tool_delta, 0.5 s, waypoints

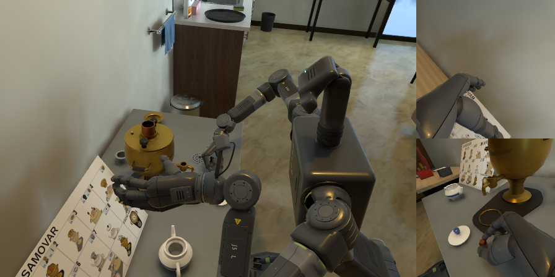R 87 873 941, 30 67 -68, -92 0 -40, 5, tips 15 33 124, 15 62 125, 6 44 68, -10 40 60, -21 40 54. L -115 456 487, -65 24 72, 74 1 67, 96, tips 15 12 123, 21 -106 124, 4 -106 125, -13 -107 122, -28 -104 102. Base. Camera 921, 4 60 80, 100 -6 0

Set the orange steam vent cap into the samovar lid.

R522500480500500500495t501507498i501493498m500501497r500502498l500501499 L500500500500500500500 B500500500
